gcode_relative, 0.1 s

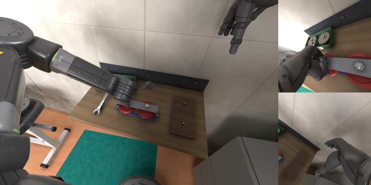R 472 -159 1264, 0 0 -100, 100 0 0, 96, tips 15 -12 123, 21 106 124, 4 106 125, -13 107 122, -28 104 102. L 428 161 940, 0 0 -100, -85 -53 0, 5, tips 18 -32 106, 18 -60 108, 7 -44 67, -10 -40 59, -21 -40 54. Base. Head 14 46. Camera 81 -2 1416, 66 18 -73, 24 -97 -2

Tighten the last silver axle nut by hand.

T1 G91 G1 X0.3 Y-0.1 Z-0.1
T2 G91 G1 X0.8 Y-0.7 Z-0.1 A-0.4 B0.0 C-12.5 S0.0
